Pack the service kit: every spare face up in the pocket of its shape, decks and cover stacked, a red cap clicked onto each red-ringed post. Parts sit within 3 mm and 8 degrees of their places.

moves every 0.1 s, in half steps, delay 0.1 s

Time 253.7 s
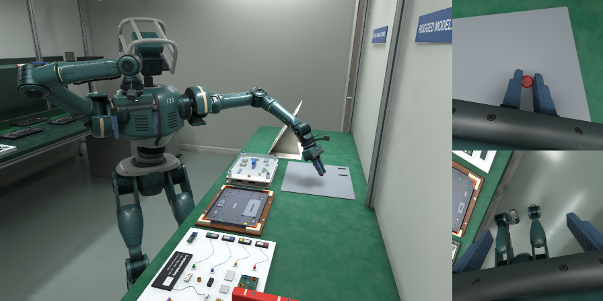C518 R424569496500600500411500455110e350526498 L604636583541585467435502424017e537563651

L361480494496554502500
L363480495494550501500
L366480494493544500500
L372482496494538498500e457468537
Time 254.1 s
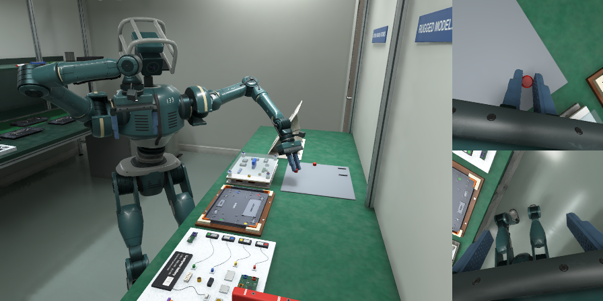C518 R424569496500600500411500455110e350526498 L574632582525584452411500454017e527551662

L383484496492532497500e460476532
L401486495494524498500e468478524
L420490496494518498500
L450506496
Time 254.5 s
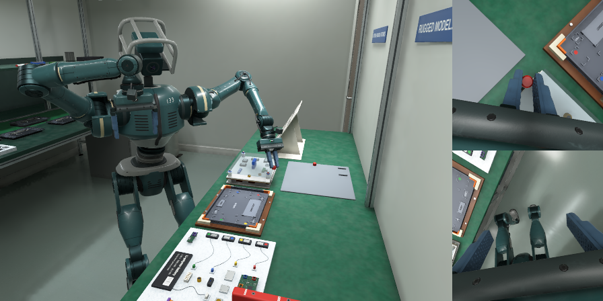C518 R424569496500600500411500455110e350526498 L550629581516581444404500473017e519544669

L478518498498504499500
L493514500500502500500
hold
L500500500
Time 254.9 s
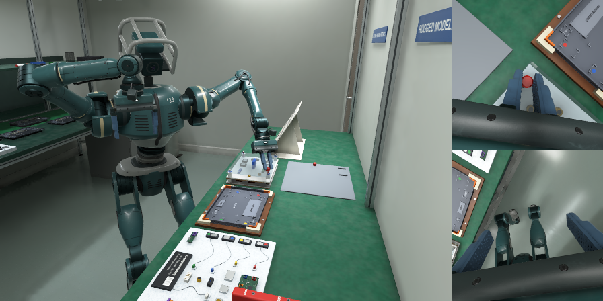C518 R424569496500600500411500455110e350526498 L545631581514581443403501476017e518543669

hold
hold
L503502499
L504504500
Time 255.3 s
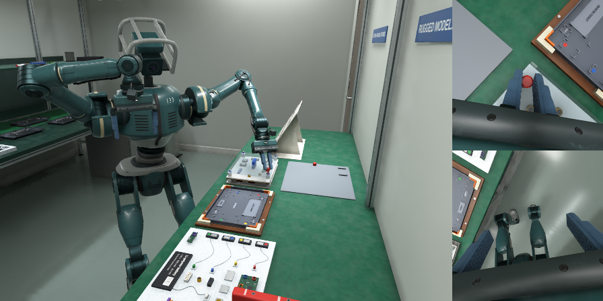C518 R424569496500600500411500455110e350526498 L545631580514581443403501476017e518543669

L503504502
L502504501
L500506500
L500506500
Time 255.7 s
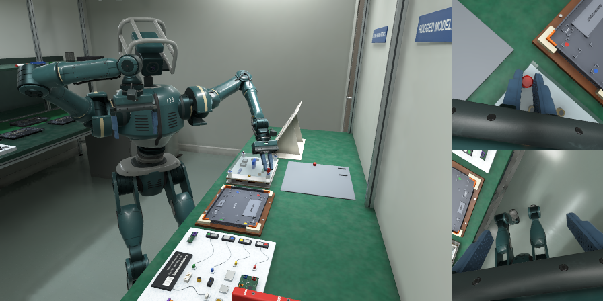C518 R424569496500600500411500455110e350526498 L546632581514581443403501476017e518543669

L500508500
L500512500
L500512500
L500512500
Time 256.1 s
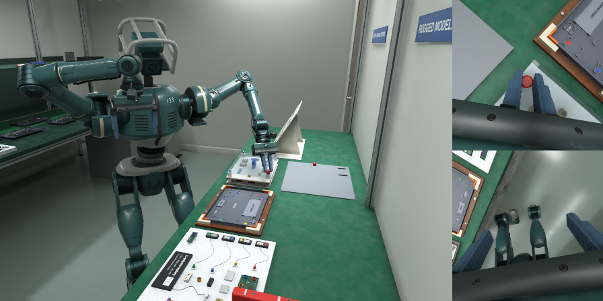C518 R424569496500600500411500455110e350526498 L546634581515581443403501476017e519544668

L500514500
L500518500
hold
hold
